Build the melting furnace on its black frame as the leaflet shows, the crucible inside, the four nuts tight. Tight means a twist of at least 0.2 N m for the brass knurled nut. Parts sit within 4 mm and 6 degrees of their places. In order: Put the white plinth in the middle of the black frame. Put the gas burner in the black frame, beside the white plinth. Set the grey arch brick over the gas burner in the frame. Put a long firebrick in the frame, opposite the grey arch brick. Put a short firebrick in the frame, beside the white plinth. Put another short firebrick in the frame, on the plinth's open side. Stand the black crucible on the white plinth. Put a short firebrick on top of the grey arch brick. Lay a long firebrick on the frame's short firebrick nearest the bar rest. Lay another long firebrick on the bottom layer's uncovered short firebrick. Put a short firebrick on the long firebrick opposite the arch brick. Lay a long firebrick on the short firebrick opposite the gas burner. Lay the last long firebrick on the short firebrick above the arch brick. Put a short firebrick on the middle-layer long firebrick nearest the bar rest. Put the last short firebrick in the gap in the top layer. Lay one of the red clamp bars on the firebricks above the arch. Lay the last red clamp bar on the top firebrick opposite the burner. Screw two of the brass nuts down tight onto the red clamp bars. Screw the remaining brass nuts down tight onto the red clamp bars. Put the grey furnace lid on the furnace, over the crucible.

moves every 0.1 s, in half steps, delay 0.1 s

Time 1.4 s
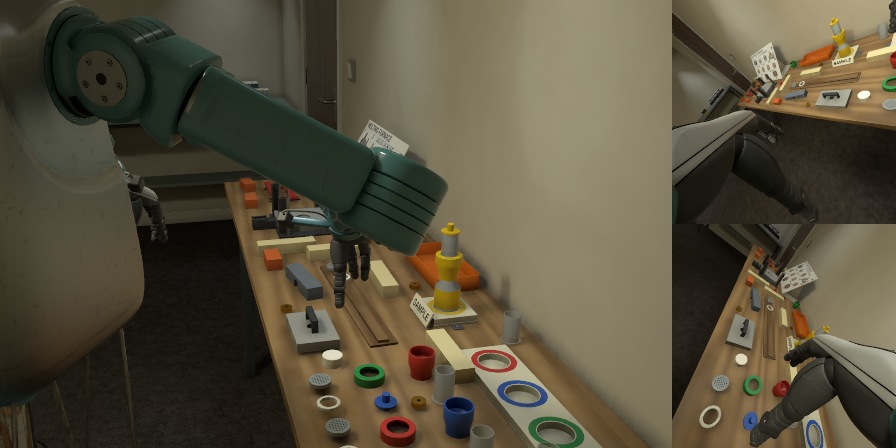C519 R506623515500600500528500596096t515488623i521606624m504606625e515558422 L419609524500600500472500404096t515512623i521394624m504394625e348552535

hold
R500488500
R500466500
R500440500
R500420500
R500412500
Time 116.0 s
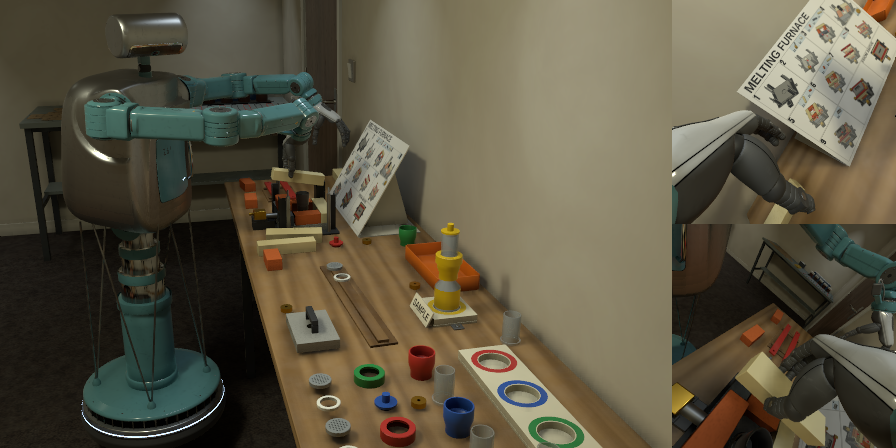C519 R464640771493600498477500597035t516520624i521569626m504570625e425592700 L496634850499600499401499513088t515505624i521402625m504402625e408591887

L539524598502464499500
L535544589502466499500
L526566570502472499500
L517578547502482499500
L509576523502492499500
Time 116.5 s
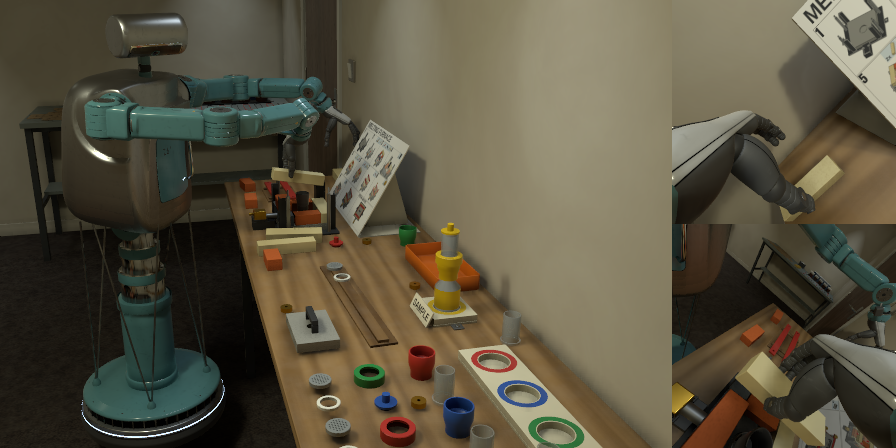C519 R464640771493600498477500597035t516520624i521569626m504570625e425592700 L505645872499600499401499484088t515505624i521402625m504402625e410594885

L503562508
L501540502
L500518500
hold
hold
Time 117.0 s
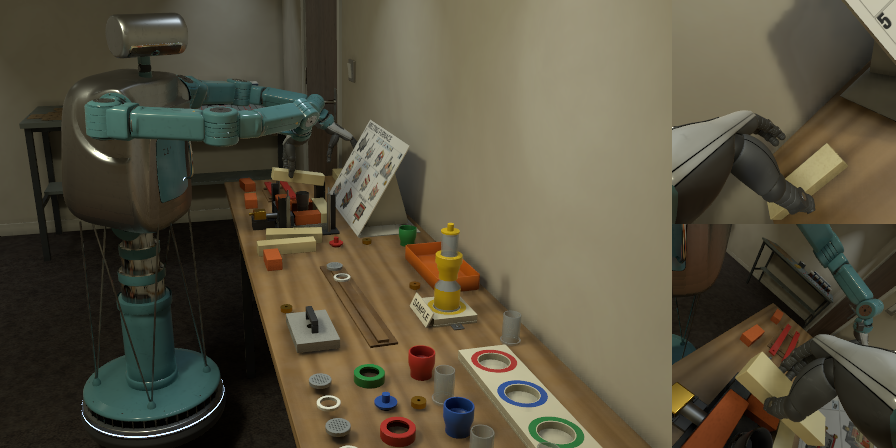C519 R464640771493600498477500597035t516520624i521569626m504570625e425592700 L505656874500600500402500482088t515505624i521402625m504402625e411597885

hold
hold
R498498501503500493500 L498520497t500493500i500507500m500506500e506498498
R497498502503500488500 L498540494t500487500i500513500m500512500
R497500502502500486500 L498548494t500487500i500513500m500512500
R500504503503500488500 L498548497t500498500i500502500m500501500
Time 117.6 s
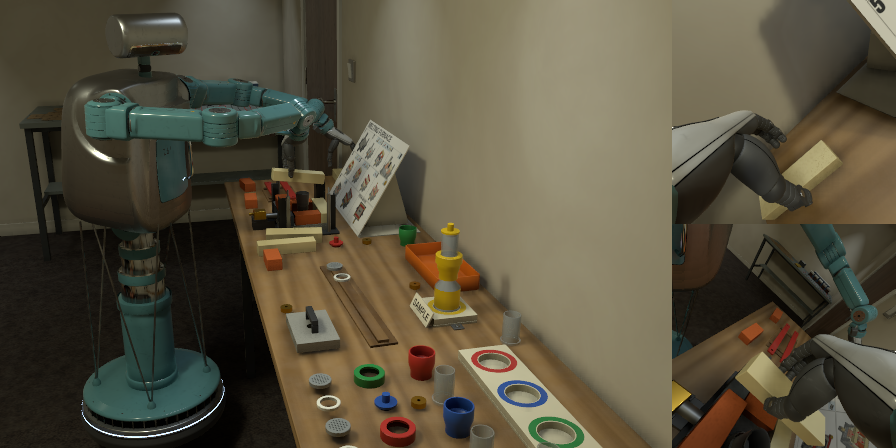C519 R464640771500600500477500597035t516520624i521569626m504570625e425592696 L505663873500600500402500482067t515494624i521413625m504412625e412598884

R500512503 L500540500t500492500i500505500m500503500
R501518502500500497500 L500532500t500497500
R503516500500500497500 L500526500t500495500m500505500
R504510502501500494500 L500522500t500498500m500501500
R503510500501500492500 L500514500t500489500i500507500m500503500
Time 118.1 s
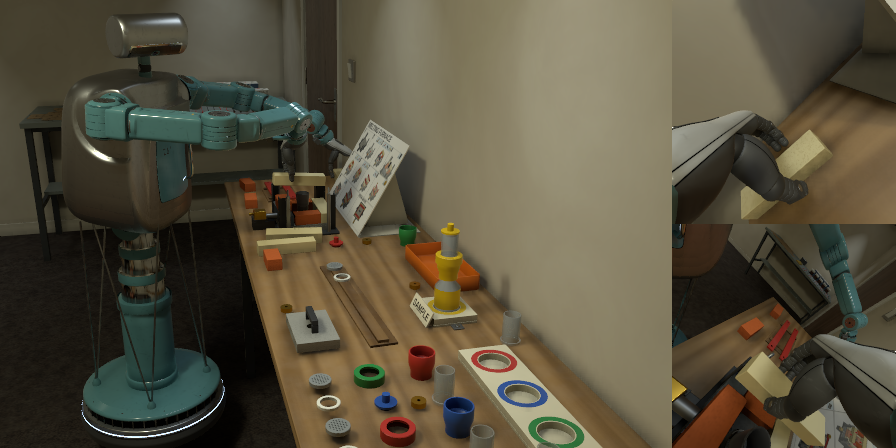C519 R464644772505600501477500597035t516520624i521569626m504570625e424594695 L505671873500600500402500482057t515489624i521417625m504415625e413601883

R497516500503500490500 Lt500499500i501500500
R494526502501500492500t501525494 L500500500i500499500
R495534504 Lt500505500
R498542504e498520504
R498544501e498520504
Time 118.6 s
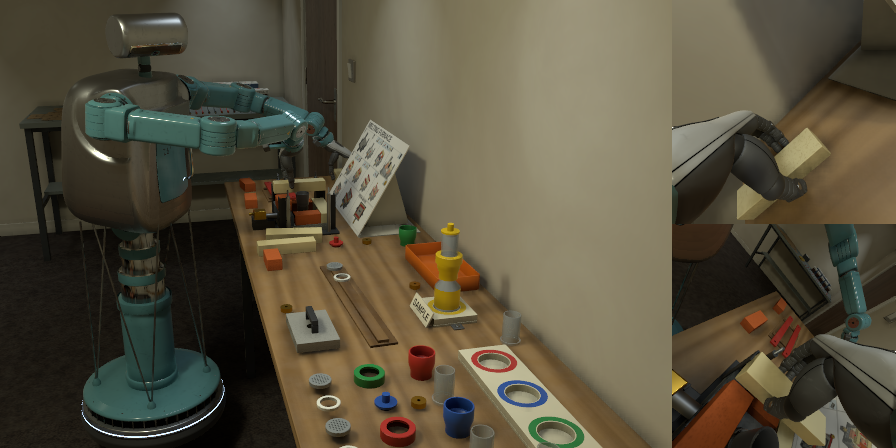C519 R464651772510599502477500597035t515520624i521569625m504570625e424598693 L505672873500600500402500482055t515488624i521418625m504417625e413601883

R497538500e497518502
R500528500e497516502
R500514500e498508501
Re500502500
R500500500
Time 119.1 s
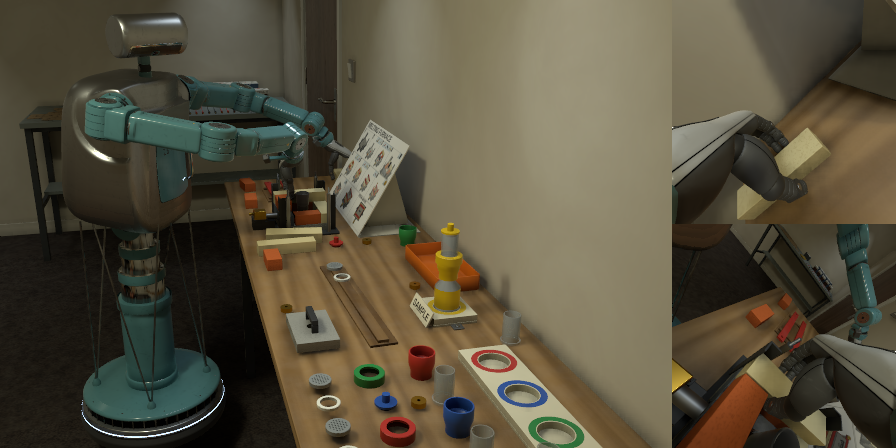C519 R463658772510599502477500597035t515520624i521569625m504570625e423601694 L505672873500600500402500482055t515488624i521418625m504417625e413601883

hold
hold
hold
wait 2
Rt501513498i499492499m500496499 Lt500494500i500505500m500505500
Rt500501500i500499500m500499500
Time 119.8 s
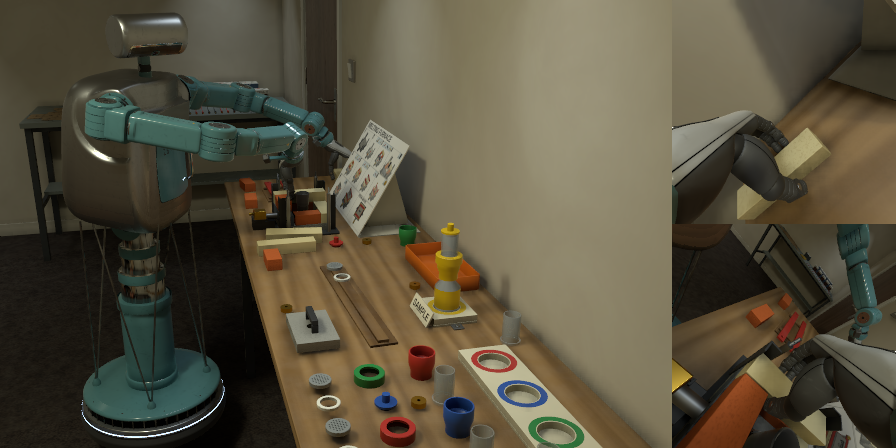C519 R464658772510599502477500597035t515520624i521569626m504570625e423601694 L505672873500600500402500482054t515488624i521419625m504418625e413601883

Rt500499500i500501500m500501500 Li500505500m500505500
Rt500499500i500502500m500502500 Lt500496500i500505500m500505500
Rt500499500i500502500m500503500 Lt500496500m500505500
Rt500498500i500503500m500503500 Li500504500m500505500
Rt500493500i500510500m500508500 Lt500496500i500504500m500505500
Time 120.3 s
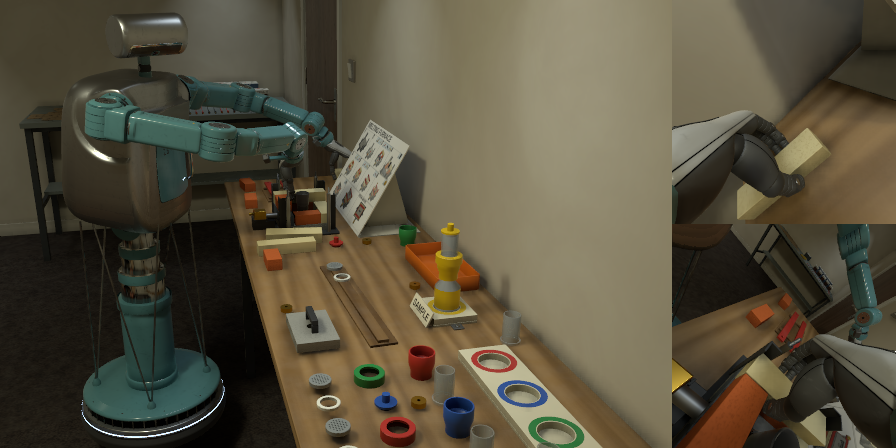C519 R464658772510599502477500597041t515517625i521572626m504573625e423601694 L505672873500600500402500482039t515480624i521426625m504426625e413601883

Rt500492500i500510500m500509500 Lt500496500i500504500m500502500
Rt500495500 Lt500501500i500501500m500499500
Rt500499500m500504500 Lt500492498i500504499m500503499
Lt501483496i500509498m500506498
Lt502475494i500514497m500509498
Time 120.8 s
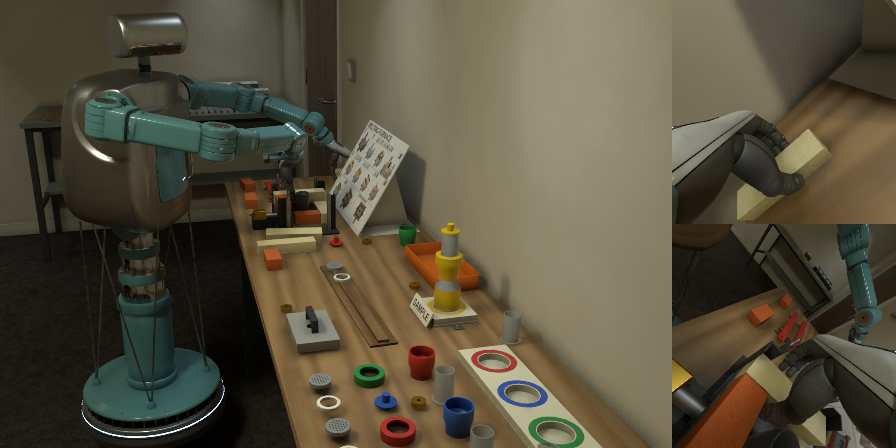C519 R464658772510599502477500597056t515511625i521582626m504582625e423601694 L505672873500600500402500482036t515479624i521428625m504428625e413601883

R500498500 L500496500t502477494m500508498
R500494500 L500492500t502477494i500515497m500509498
R500482500 L500482497
R500470500 L500468497
R498452504500504500500 L497450485500504500500
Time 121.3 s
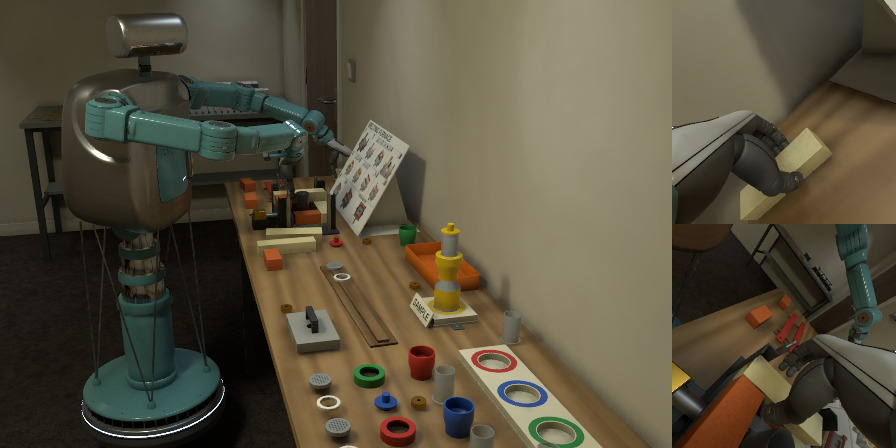C519 R464654772510599502477500597056t515511625i521582626m504582625e424599693 L505669873500600500402500482034t516478624i521429625m504428626e412600883

R498432511501512502500e504454492 L491430467500510500500
R495428516501522502500 L487418448500518500500
R490440520501532502500 L483414436500522500500
R482452513500536503500 L481416430500524500500
R477458499500538503500 L481418430498524501500
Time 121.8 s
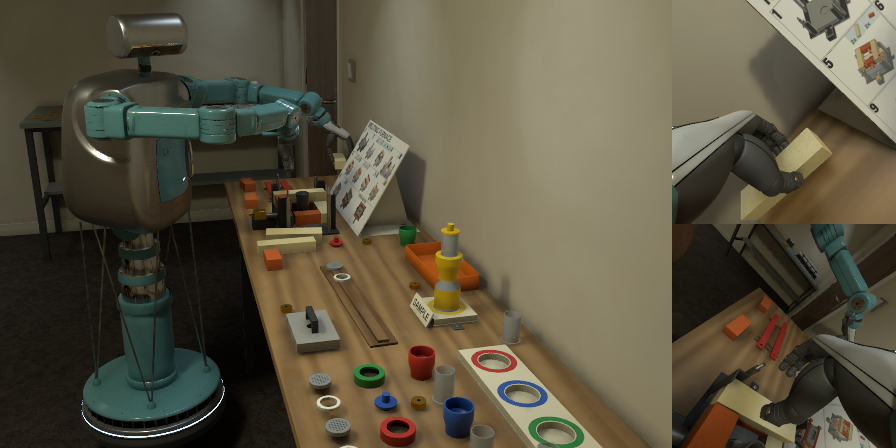C519 R461638776509600500499500600056t515511625i521582626m504582625e424587690 L501648860500600500400500497034t516478624i521429625m504428626e409594886

R472464471501538502500 L480422425498524501500
R465472439502536503500e475448422 L479426419498526501500
R464480413502534503500e466452409 L478434412498530501500e516486491
R466486401501532504500e457464403 L476446406498532501500e521488488
R468492397501528504500e449476406 L476460402498532501500e527494483
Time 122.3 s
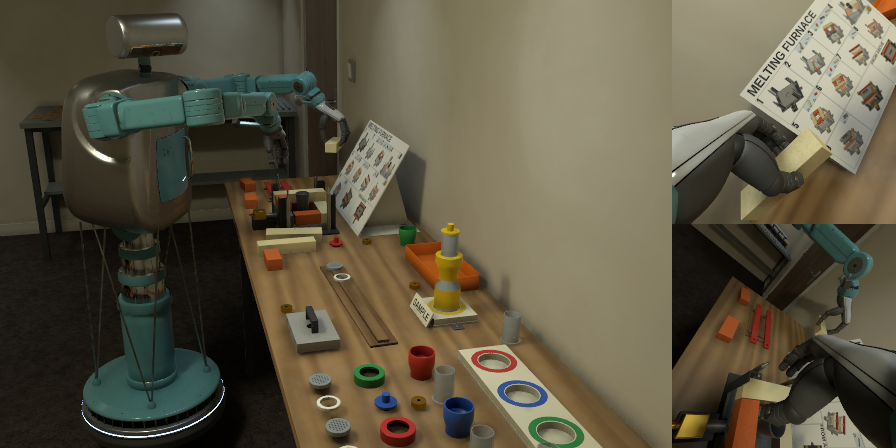C519 R453631759507600499531499595056t515511625i521582626m504582625e417574670 L496630838500600499403500522034t516478624i521429625m504428626e412591884

R471496395500526503500 L473472398498534501500e530496480
R478500395500526503500 L474482396498536501500
R487504393500528503500 L473492394498536501500
R498512395500528503500 L473498394498536501500
R512520397500530503500e442514441 L473502394498536501500
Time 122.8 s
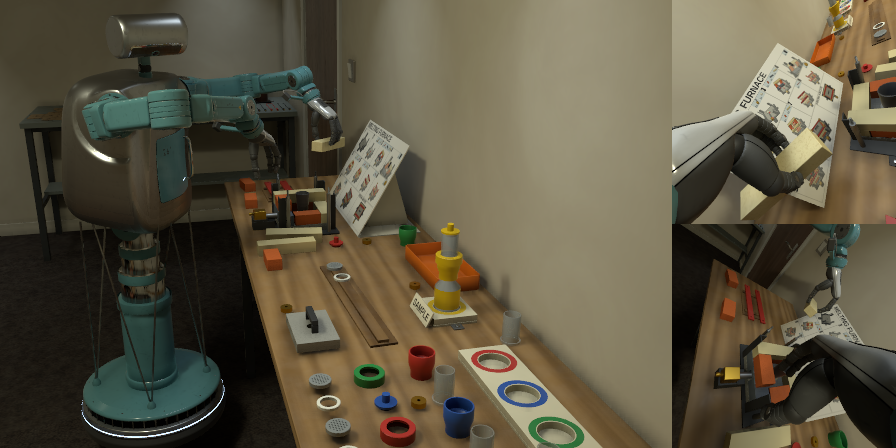C519 R448632731505600498553499585056t515511625i521582626m504582625e401574648 L489626810498600498415499552034t516478624i521429625m504428626e422591878

R527530401501530502500e450514455 L473502394498536501500
R542538408501530502500 L473502394498536501500
R546540410501532502500 L473504394498536501500
R543544409500534503500 L473512394497534502500
R537536409501536502500 L474516396498534501500
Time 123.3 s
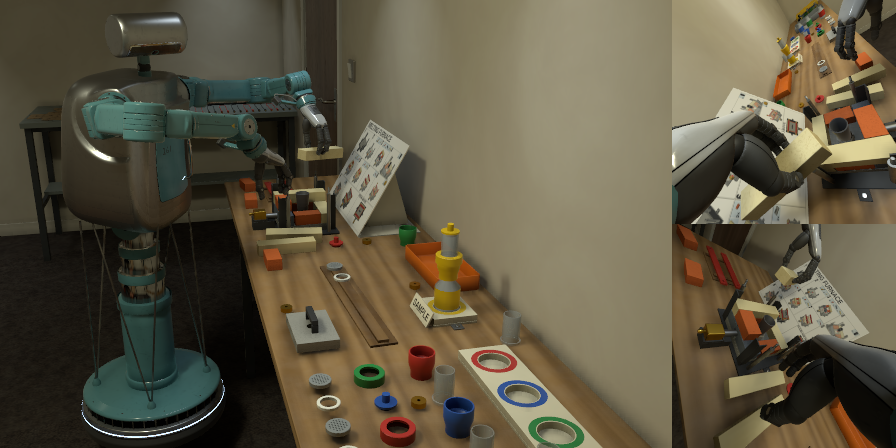C519 R458642707502600498575500566056t515511625i521582626m504582625e391579639 L481628782496600498436499577034t516478624i521429625m504428626e434594864

R526530410501536502500 L472520397498534501500
R513526412501538502500 L472526397498534501500
R502524414501538502500e462508478 L473532398498534501500e535516425
R493526429502536499500e463508480 L475536404498532501500e529514427
R486530451502532499500 L478532415498530501500
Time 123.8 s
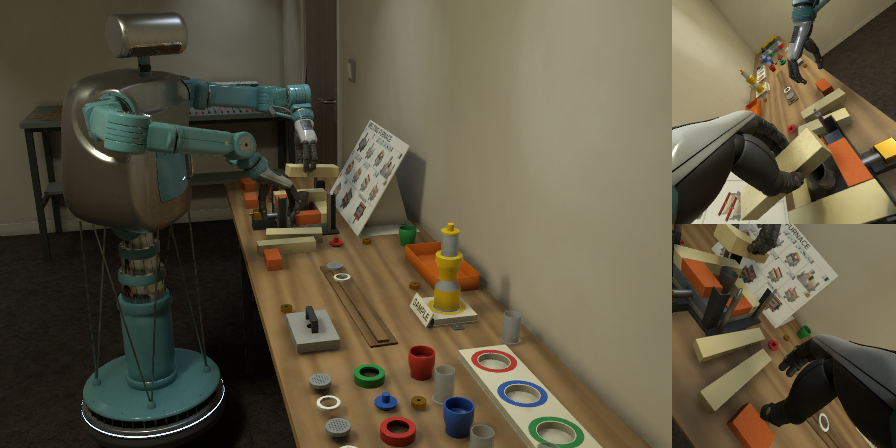C519 R461649684500600500593500537056t515511625i521582626m504582625e382583633 L474635755494600498463499593034t516478624i521429625m504428626e444598845

R481534474500526500500 L481528430500524500500
R479536495501518502500 L486522446500518500500
R483526507500510500500 L491514464499512498500
R490512507500504500500
R497502502 L499502498
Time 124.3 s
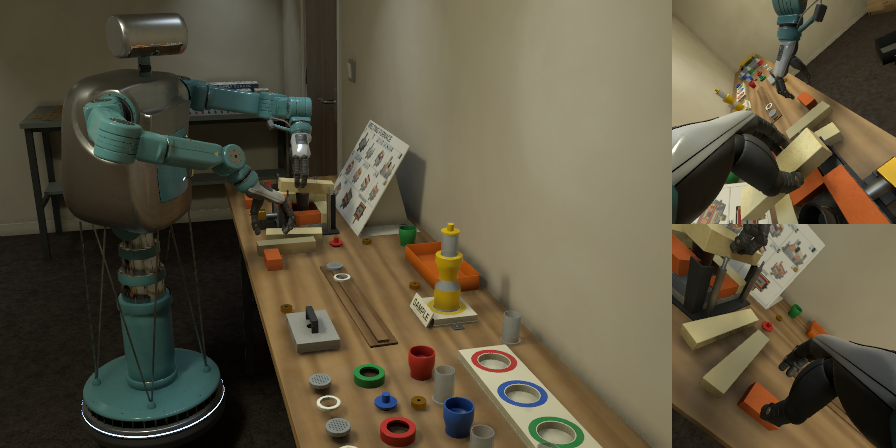C519 R457656682500600501597500523056t515511625i521582626m504582625e379587632 L471641743494600499477499597034t516478624i521429625m504428626e446601834

hold
hold
L500498500
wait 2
R498518501 L496494501501500494500
R497538502 L493494500501502492500
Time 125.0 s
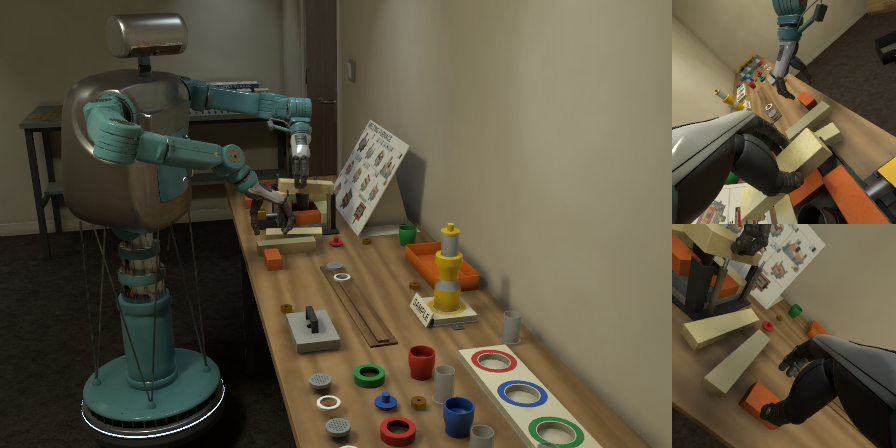C519 R457656682500600501597500523056t515511625i521582626m504582625e379587632 L471641743494600499477500597034t516478624i521429625m504428626e446601834

R497552502 L496506501
R500558503497498500500 L498518501500500497500
R498556501 L504516502500500497500
R498546501500500500500 L506510501500500497500
R500526500e508506504 L504510499503500493500
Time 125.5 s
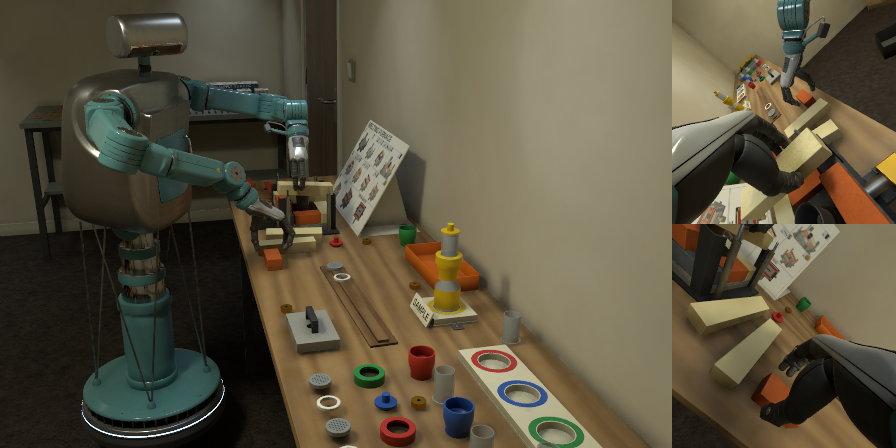C519 R457670682500600499597500523056t515511625i521582626m504582625e381594634 L471643743498600500478500597034t516478624i521429625m504428626e446603835

L498516497502500489500
L496524495503500490500
L496534495501500494500
L499542496
L499546498
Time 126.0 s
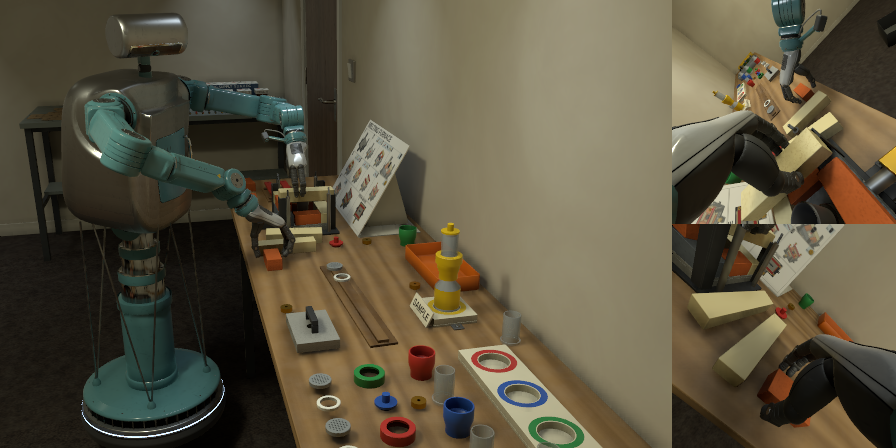C519 R457672682500600500597500523056t515511625i521582626m504582625e382593634 L471650742505600501478500597034t516478624i521429625m504428626e445606835

L498540501
L498528501t501477494i499515496m501509497
L500514500
hold
hold
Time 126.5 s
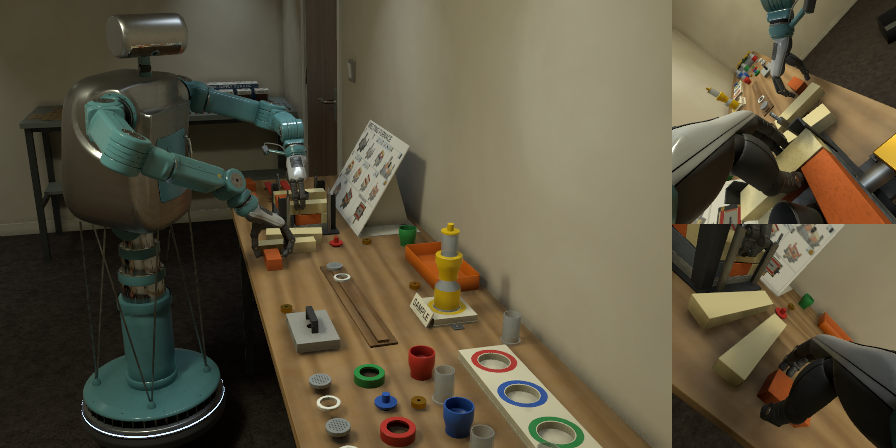C519 R457672682500600500597500523056t515511625i521582626m504582625e382593634 L470657742505600501478500597034t516478624i521429625m505428626e444609834

Rt500503500i500497500m500497500 L500500500t500483496i499511497m500507498
Rt500506500i500495500m500495500 Lt500494499i500504499m500502499e503492500
Rm500495500 Lt500501500i500499500m500499500
Rt500504500i500494500m500495500 Lt500501500i500499500
Rt500504500i500494500m500495500 Lt500501500i500498500m500498500
Rt500504500i500494500m500495500 Lt500502500i500498500m500497500
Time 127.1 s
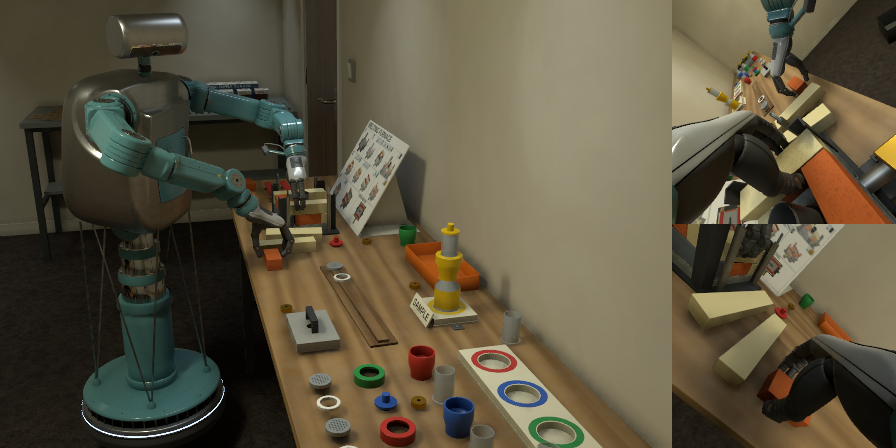C519 R457672682500600500597500523045t515517625i521575626m504576625e382594634 L471657742505600501478500597038t516480624i521427625m505427626e444608835

Rt500504500i500493500m500495500 Lt500505500i500494500m500494500
Rt500505500i500493500m500495500 Lt500506500i500495500
Rt500500499i500499500m500495500 Lt500504500
Rt500506499i500496499m500499500 Lt500501500
Rt501514497i499492497m500498498 Lm499500500
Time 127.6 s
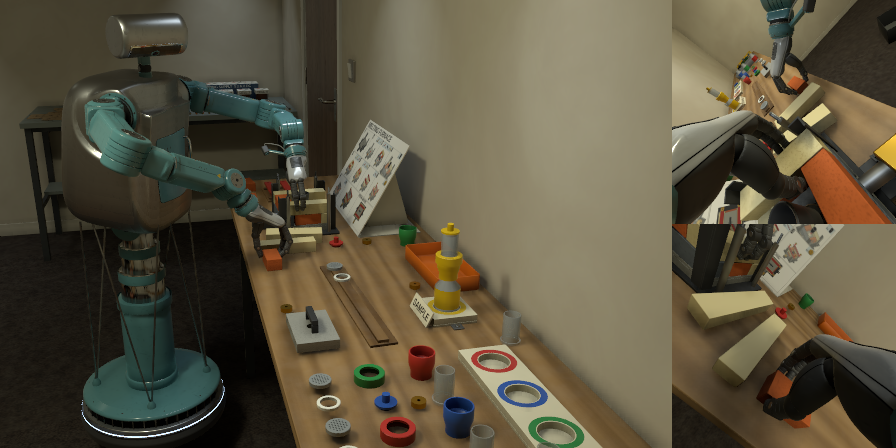C519 R457672682500600500597500523038t515518625i521570626m504570626e382593634 L470657742505600501478500597049t516486625i521422625m505421626e444608835

Rt502521496i499487497m500496498
Rt502521496i499487497m500495498
R500496500i500487497 L500494500
R500488500m500494498 L500488500
R500472503 L500476500
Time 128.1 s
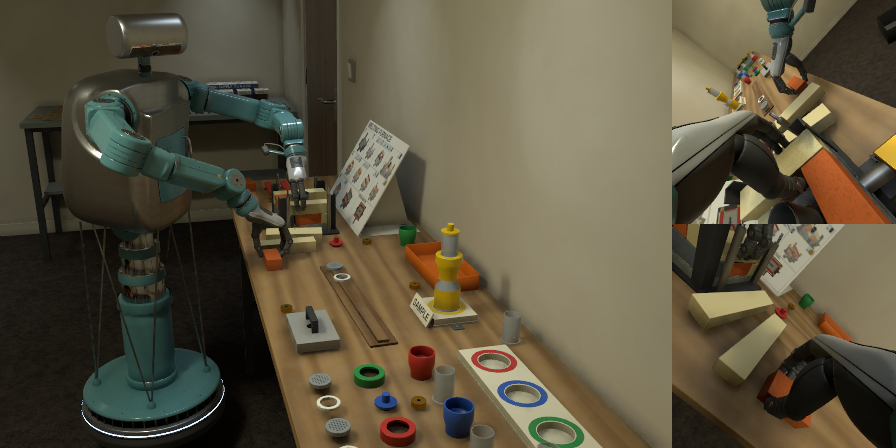C519 R457672682500600500597500523035t515520624i521570626m504571625e382593634 L470657742505600501478500597049t516485624i521422625m504421626e444608835

R500458507i499486496 L500460500
R497438527 L508434497
R496420550 L516414495
R495414568 L526402496
R494414576e532460517 L534398493
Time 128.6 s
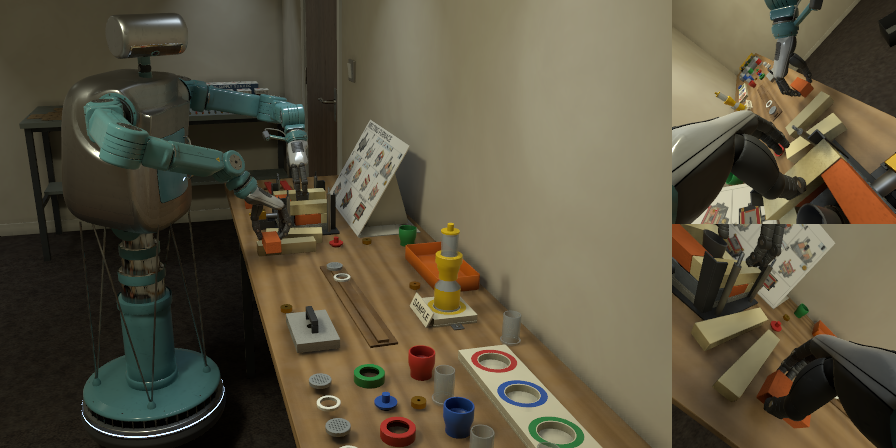C519 R456657690500600500597500523035t515520625i521569626m504571625e384587634 L473641741505600501478500597049t516485624i521421625m504421626e447599833

R492416577e539456523 L540398491
R494416576e544456530 L540398491
R495416578e545454534 L541400492
R496414580e544448540 L539398492
R497420584e550452548 L534406493
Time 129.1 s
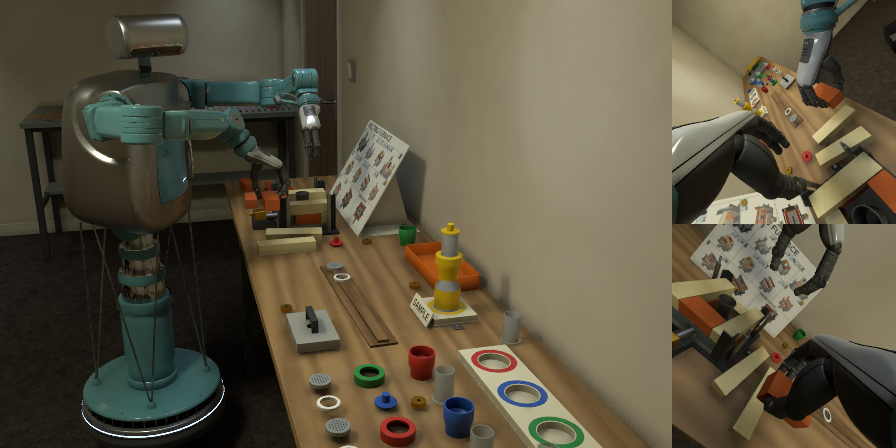C519 R454634710500600500597500523035t515520625i521569626m504571625e395575642 L483614739504600501478500598049t516485624i521421625m504421626e448584824

R503432589e557456558 L530420493
R521454594e561464574 L528440494
R537472599e565474583 L522448496
R548510596e565500586 L507476500
R559536588e561516587 L504492499
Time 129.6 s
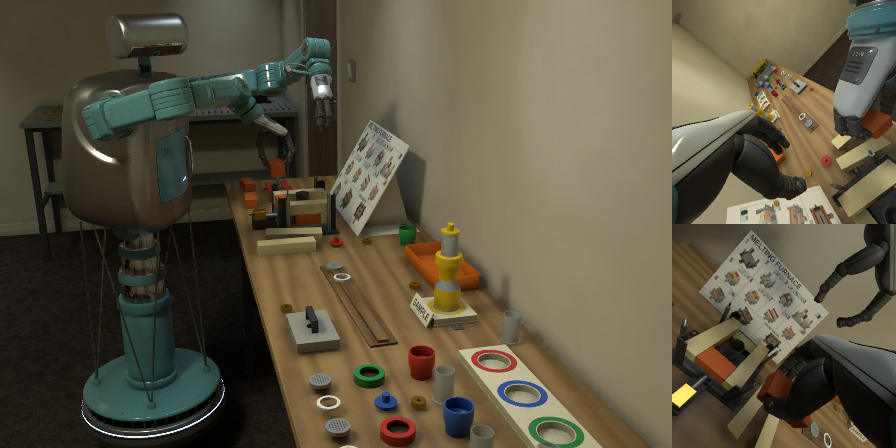C519 R458622734500600499597500523035t515520625i521569626m504571625e411567662 L490596738505600501478500598049t516485624i521421625m504421626e448575816

R565554579
R566560573
R565564569
R564564567
R561560564e524542584 L500500500
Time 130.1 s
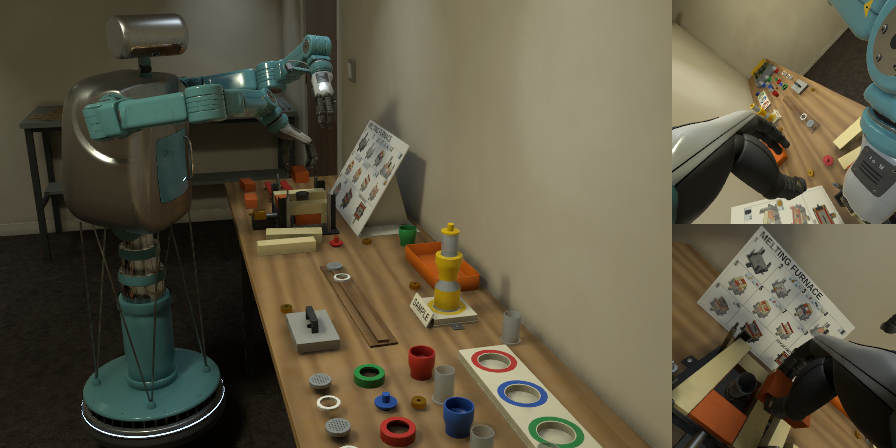C519 R475636755499600500597501523035t515520625i521569626m504571625e423578685 L490596738505600501478500597049t516485624i521421625m504421626e448575816

R555554559
R544542544e509546560
R532532531e506548545
R518518514
Rt501519496
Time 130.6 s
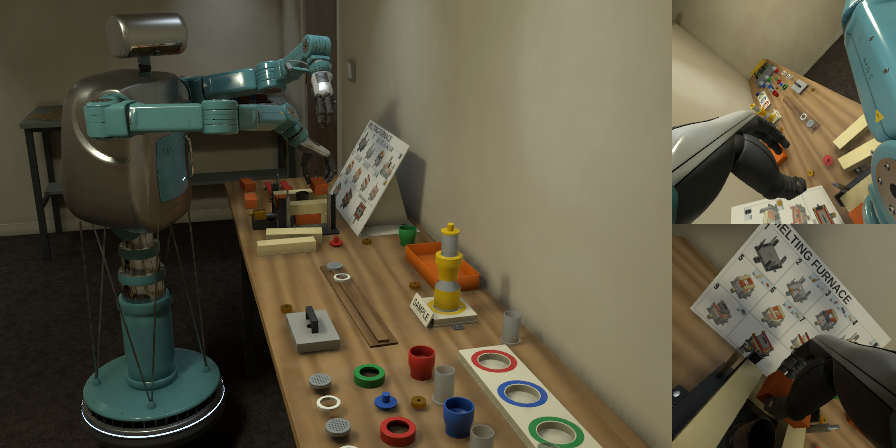C519 R486647768499600500597501523035t515520625i521569626m504571625e425588700 L490596738505600501478500597049t516485624i521421625m504421626e448575816

R502500499
hold
hold
hold
hold
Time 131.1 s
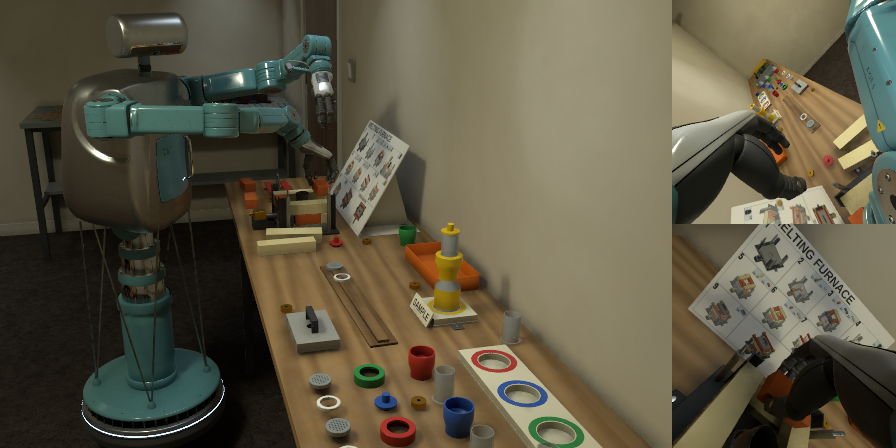C519 R487647768500600500597500523035t515520625i521569626m504571625e425588700 L490596738505600501478500597049t516485624i521421625m504421626e448575816

R504502502499504498500
R507506503497506500500e501514514
R505516504e500530510
R503526500e499538506
R502534499e497542502
R500536500e495544504
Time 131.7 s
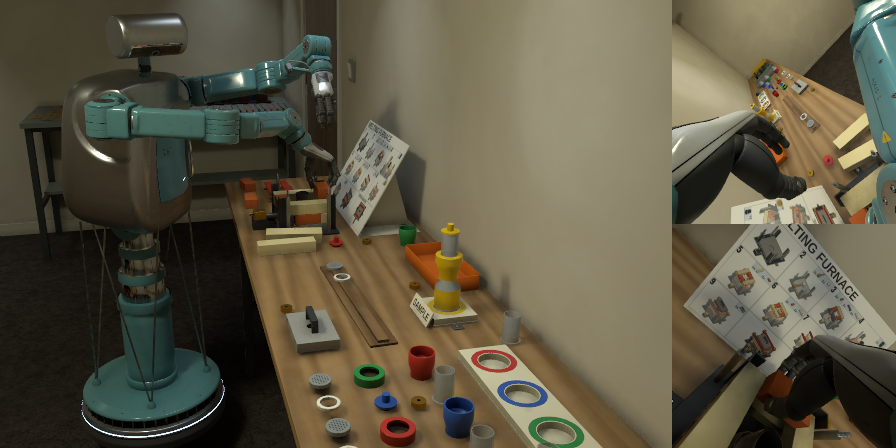C519 R488651768500600499598500521035t515520625i521569626m504571625e425595702 L490596738505600501478500597049t516485624i521421625m504421626e448575816

R498534501e495538504
R500526500e497526502
Re498514501
hold
R500502500
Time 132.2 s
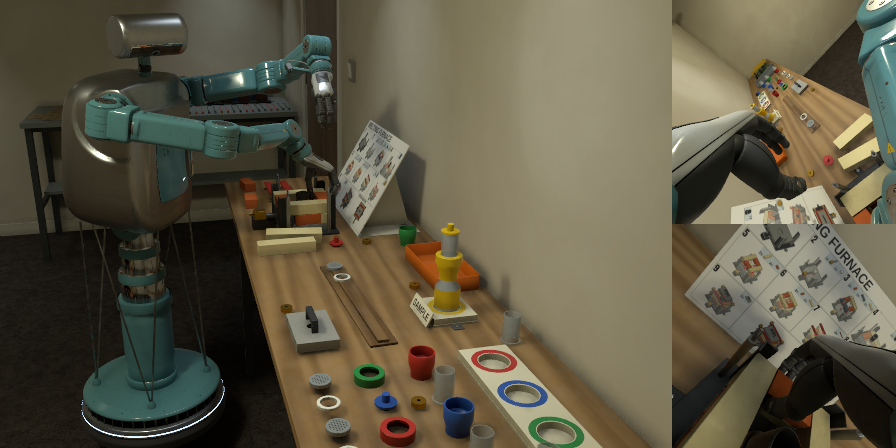C519 R488658768500600499598500521035t515520625i521569626m504571625e424601702 L490596738505600501478500597049t516485624i521421625m504421626e448575816

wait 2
Rt501510498i500493498m500497499
Rt500499500i500499500m500499500
Ri500501500m500501500
Rt500499500i500502500m500502500
Rt500499500i500502500m500503500
Rt500498500i500503500m500503500
Rt500494500i500508500m500506500
Rt500496500i500507500
Rt501498500
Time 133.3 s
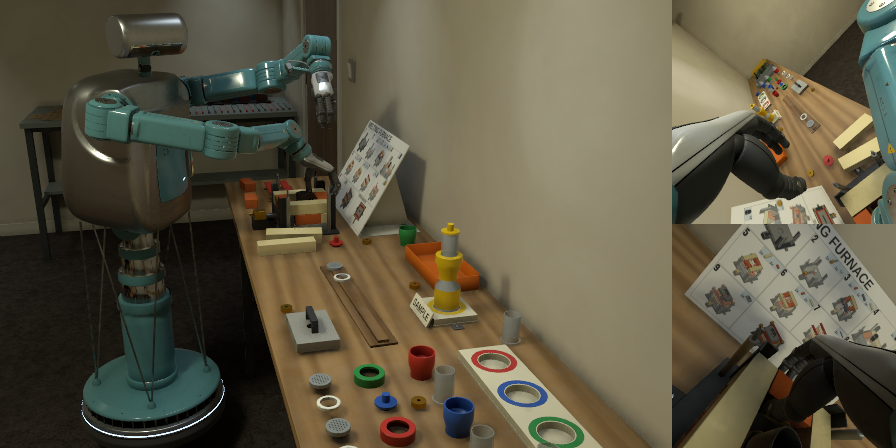C519 R488658768500600499598500521047t514515625i521576626m504576625e424602703 L490596738505600501478500597049t516485624i521421625m504421626e448575816

Rt501501500
R500488500
R500468500
R500444500
R500428500
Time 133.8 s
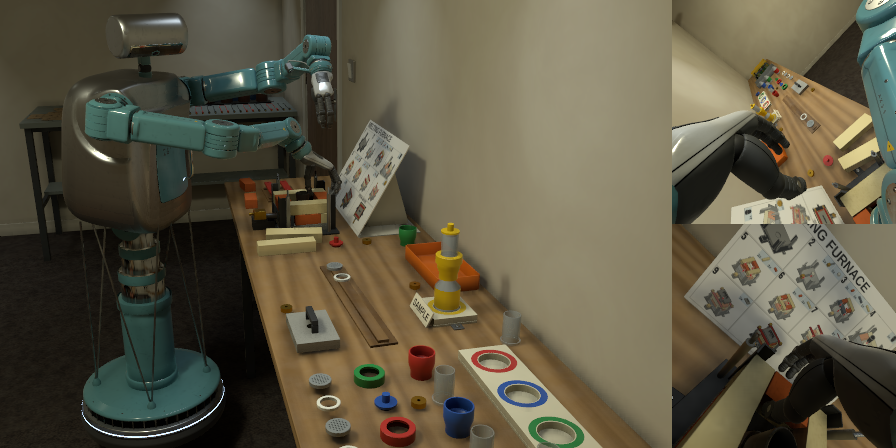C519 R488654768500600499598500521050t515515625i521579626m504579625e424599702 L490596738505600501478500597049t516485624i521421625m504421626e448575816

R500428500
R500442500
R500462500
hold
R498496501
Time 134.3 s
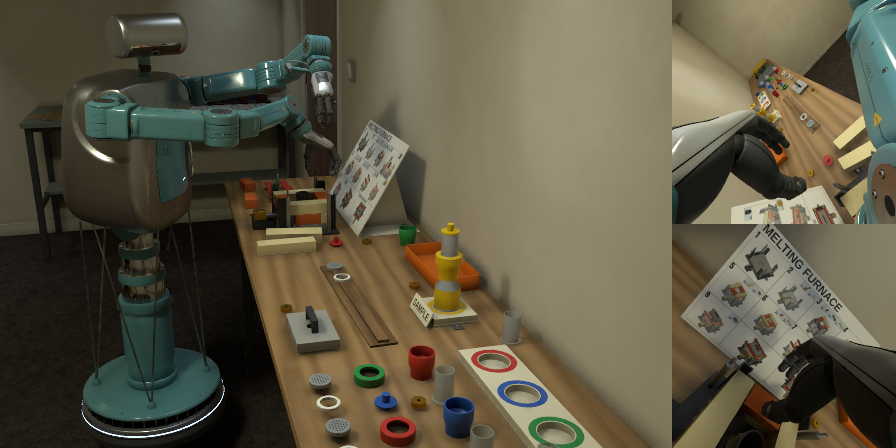C519 R488639768500600499598500521050t515515625i521579626m504579625e425592701 L490596738505600501478500597049t516485624i521421625m504421626e448575816

hold
hold
B500499501
B500493506
B501483515
R500500497 B501471525
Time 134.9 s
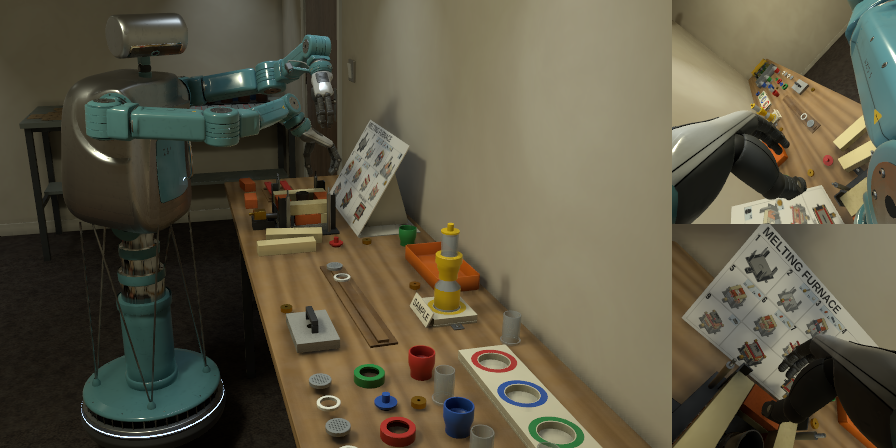C519 R487639769500600498598500522050t515515625i521579626m504579625e426592700 L490596738505600501476500597049t516485624i521421625m504421626e446575815

B502460535
B503450543
B504443549
B504439553
B504437555
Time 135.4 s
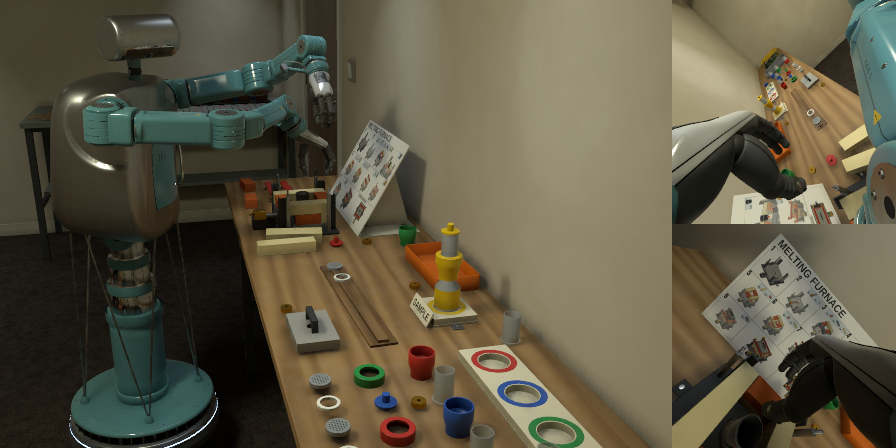C519 R482639765500600499593500537050t515515625i521579626m504579625e433592687 L490596735505600502462500592049t516485624i521421625m504421626e433575803

B505437555
B505440553
B504445549
B503452543
B502462535
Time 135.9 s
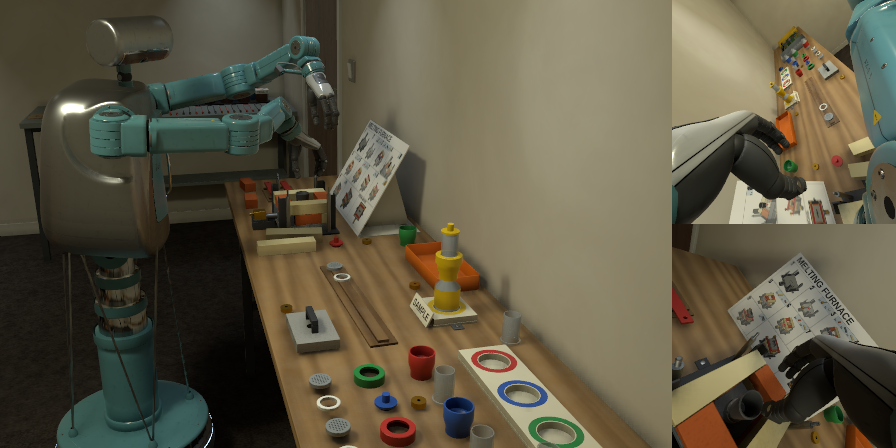C519 R477639759501600499584500555050t515515625i521579626m504579625e444592673 L490596732504600503444500583049t516485624i521421625m504421626e422575788

R500500503498500501500 B501472525
R500502503 B501483514
hold
hold
R500500503
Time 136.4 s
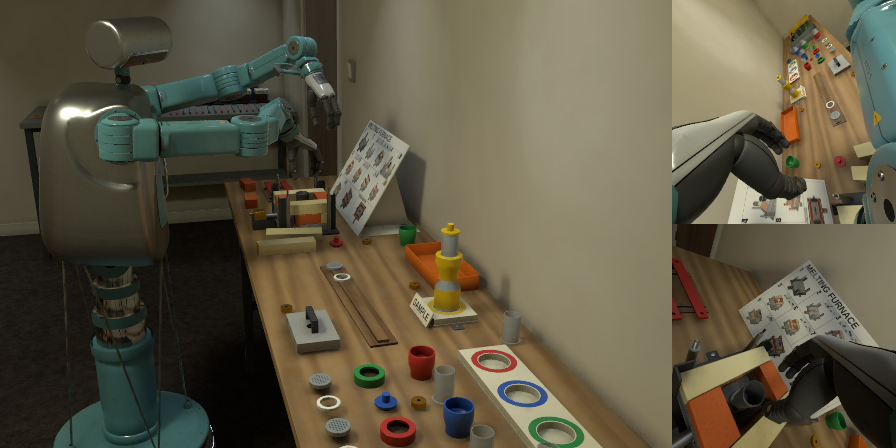C519 R476639757500600498580501560050t515515625i521579626m504579625e447592671 L491596731504600503439500579049t516485624i521421625m504421626e419575784

hold
hold
hold
hold
R497494485500492500500i500499500 Lt500503500i500496500m500497499
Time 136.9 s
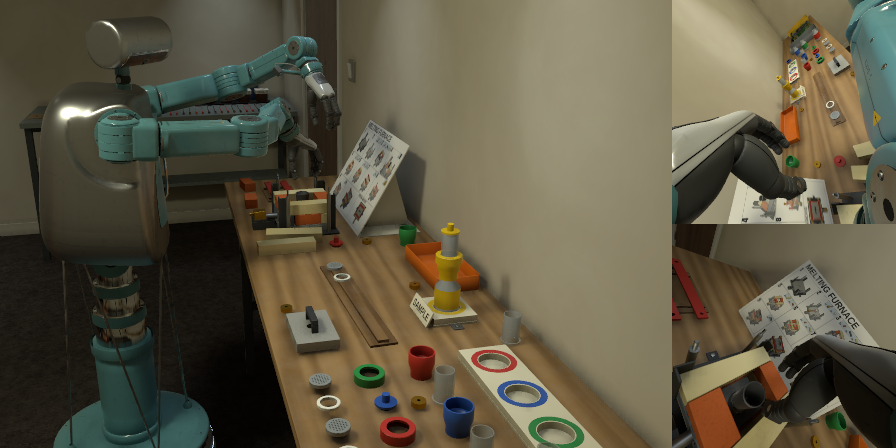C519 R476639758500600498580501560050t515515625i521579626m504579625e447592671 L491596731504600503439500579049t516485624i521421625m504421626e419575784

R493488466500484500500
R490482448500478500500
R487480438501472502500
R488480429501466502500
R493484426501464502500
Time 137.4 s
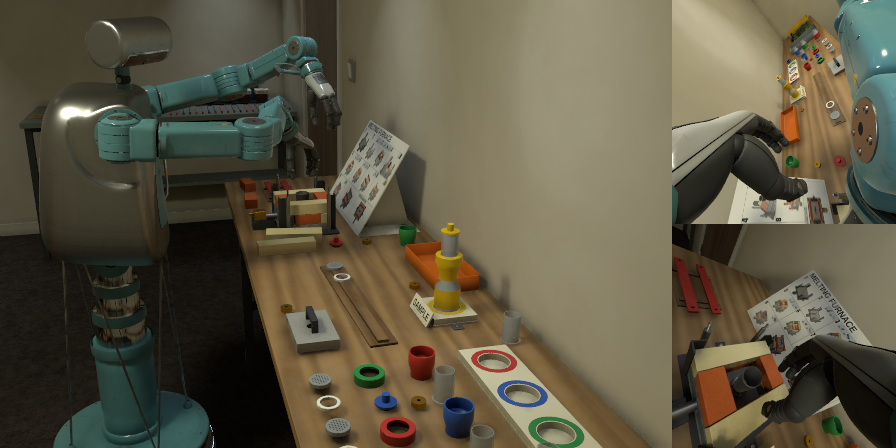C519 R473635746501600499567500574049t515515625i521578626m504579625e453592653 L491596731504600503439500579055t515488624i521418625m504418625e419575784

R503492426498464501500
R512500427498464501500e504502420
R522508432501464502500e500506428
R532518435501464502500
R546532437498464501500
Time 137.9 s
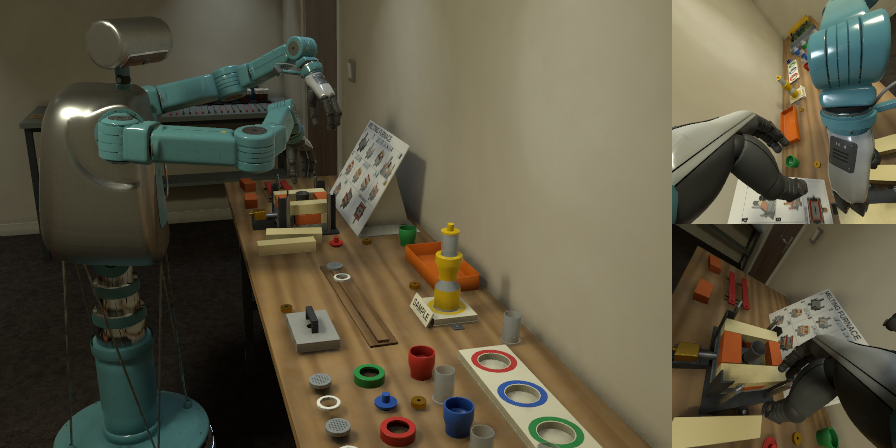C519 R476634727501600500540500592049t515515625i521578626m504579625e453594633 L491596731504600503439500579055t515488624i521418625m504418625e419575784

R558544441498464501500
R567550446500464500500
R571554451500466500500 L499502498
R567552456500470500500 L491516491500504500500
R559548462500474500500 L482536481500508500500
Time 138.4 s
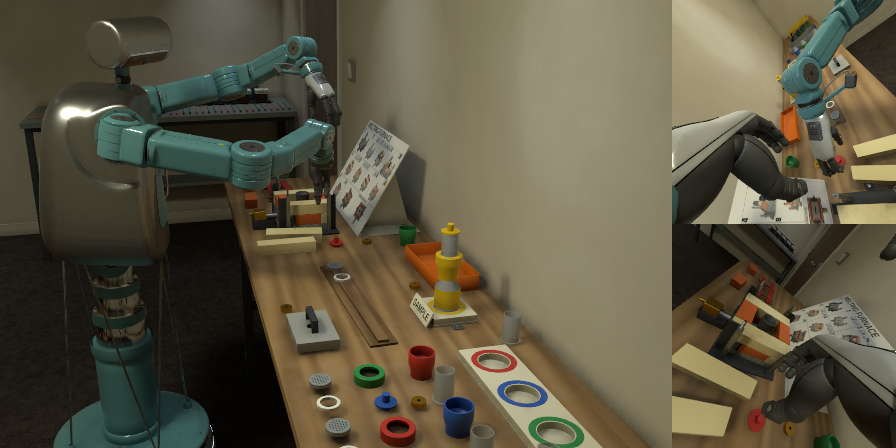C519 R492646713500600500510500600049t515515625i521578626m504579625e452602631 L490596731504600503439500579055t515488624i521418625m504418625e419576784

R546536472499480498500 L472558471498512501500
R533526481499486498500 L461572464500514503500
R517514490499492498500 L456580456500516503500
R506506495 L454584454500518503500
R502500499 L454584454497518502500e496548508
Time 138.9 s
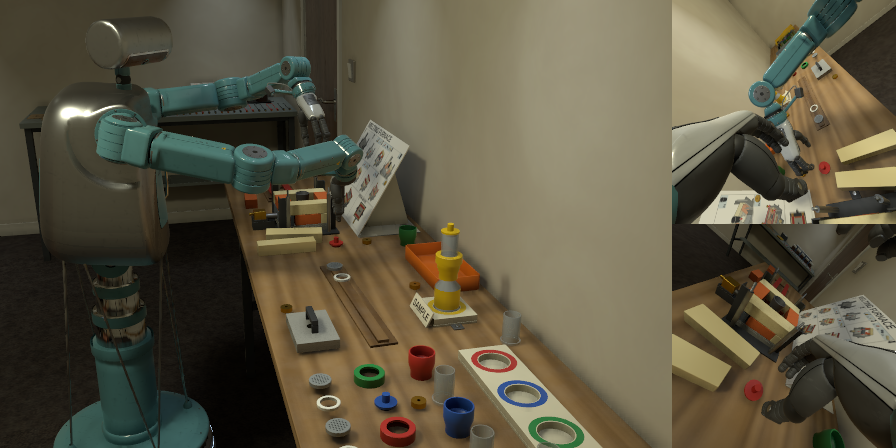C519 R501654707500600500496500600049t515515625i521578626m504579625e452604637 L481614722503600502449500586055t515488624i521418625m504418625e419588788

L454586454497518502500
L454586454500518503500
L453586452500518503500
L453584452498518501500
L454584454498518501500
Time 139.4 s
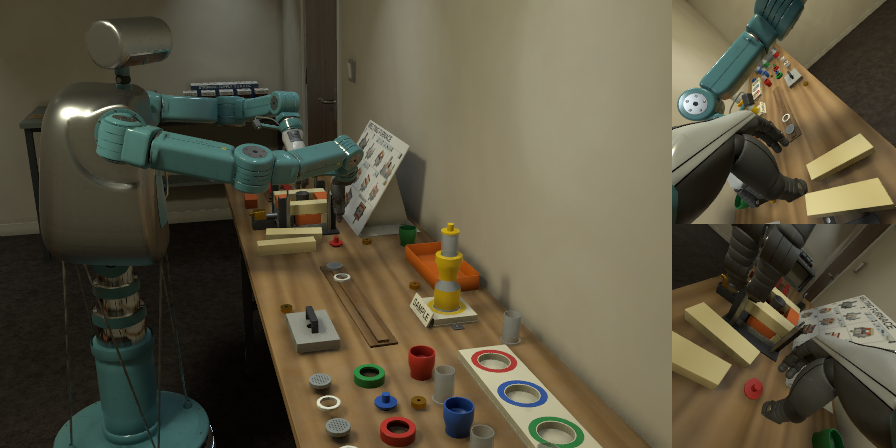C519 R501654707500600500496500600049t515515625i521578626m504579625e452604637 L469636709502600501464500593055t515488624i521418625m504418625e418602787

L458578459500516503500
L463570463500514503500e498534484
L472554471498512501500e498524487
L479538478498508501500
L489520488500504500500
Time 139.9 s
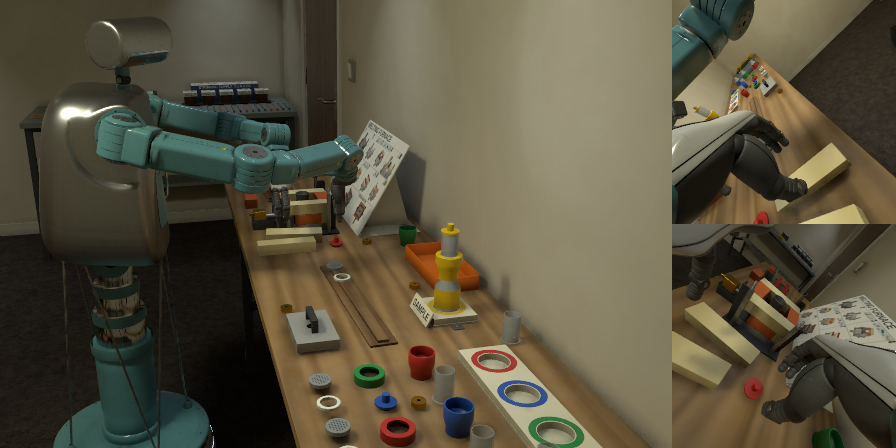C519 R501654707500600500496500600049t515515625i521578626m504579625e452604637 L459654700500600500476500597055t515488624i521418625m504418625e417610783

hold
hold
hold
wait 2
L500518503
L501536504
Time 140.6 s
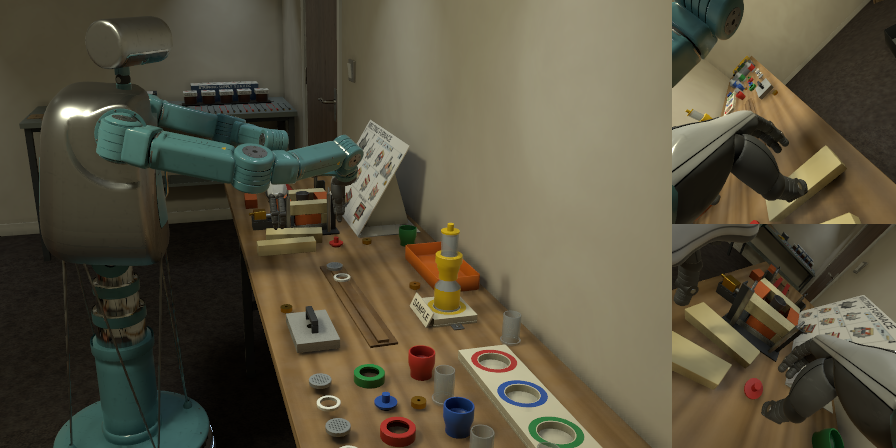C519 R501654707500600500496500600049t515515625i521578626m504579625e452604637 L459656699500600500477500597055t515488624i521418625m504418625e416611783

L501554504
L501560504
L498556501
L500546500
L499526498
